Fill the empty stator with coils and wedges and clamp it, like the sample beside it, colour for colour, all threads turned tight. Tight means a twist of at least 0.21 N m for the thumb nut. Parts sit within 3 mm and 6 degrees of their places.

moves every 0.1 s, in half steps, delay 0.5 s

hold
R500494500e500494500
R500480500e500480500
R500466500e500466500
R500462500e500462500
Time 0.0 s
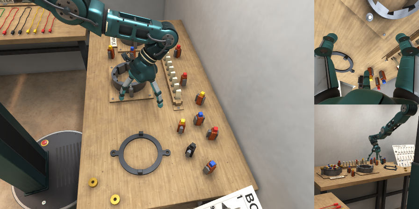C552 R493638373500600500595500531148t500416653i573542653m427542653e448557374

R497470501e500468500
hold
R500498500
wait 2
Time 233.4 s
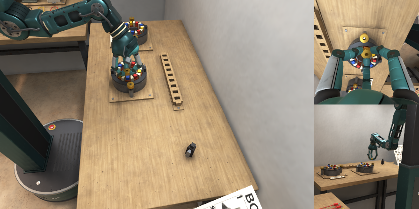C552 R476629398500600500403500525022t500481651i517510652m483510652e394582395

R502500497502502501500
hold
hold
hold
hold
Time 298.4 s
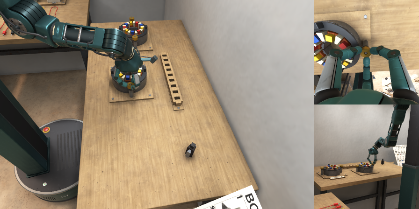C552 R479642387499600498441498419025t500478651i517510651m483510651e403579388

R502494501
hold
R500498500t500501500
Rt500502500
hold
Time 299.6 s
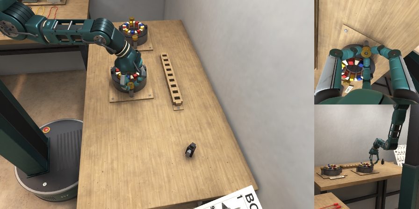C552 R479642387500600500401500487027t500477651i519511651m481511651e395582392

Rt500498501
Ri501501500
R500500500500494500500t500499500
R500502500500474500500
R500504500500450500500
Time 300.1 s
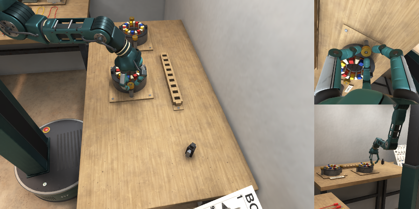C552 R479641387500600499401499487036t500474652i523513652m477513652e396582392

R500504500502422501500
R501502498502400501500
R503500499500390500500
R503498499500386500500
R503498499500384500500
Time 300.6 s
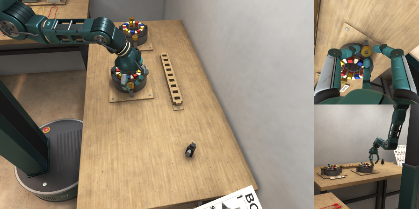C552 R479641387500600499403499475038t500473653i524514652m477513652e396581391

R503500499502384501500
R500500500502386501500
R500498500502386501500
R502500501500384500500
R502500501499384502500
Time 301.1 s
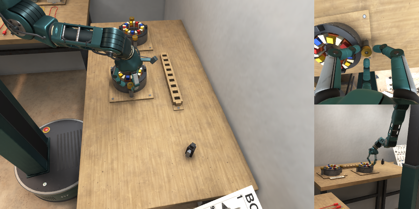C552 R479641387500600499472499404038t500472653i524514652m477513652e410576385

R501498503499386502500
R501498503501386503500
R499500502501384503500
R499498502500384500500
R497500501500386500500
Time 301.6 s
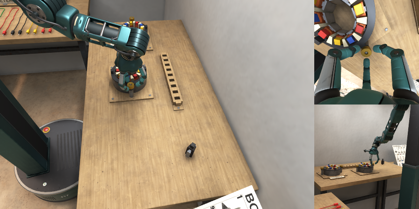C552 R479642387500600499570499428038t500472653i524514652m477513652e429562385

R497500501499386502500
R499500502499386502500
R499502502500384500500
R497502501500384500500
R497500501500384500500
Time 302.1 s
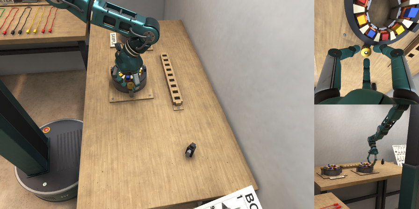C552 R479641387500600500597500524038t500472653i524514652m477513652e436557393

R498500499498386499500
R498500499498386499500
R498500499500386500500
R497500501500386500500
R498502499500386500500
